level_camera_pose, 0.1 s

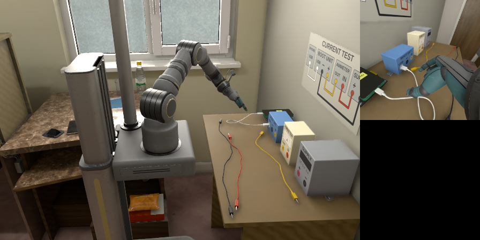R 283 593 1248, 64 77 4, 9 -2 -100, 37, tips 13 5 105, 13 73 106, 6 37 62. Base. Camera 693, -1 47 88, 100 3 0
R571648562564577504509498400037t500500500i500500500m500500500 B500500500

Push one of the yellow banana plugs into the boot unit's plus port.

R574650554564575519529499404032t500505500i500496500m500500499
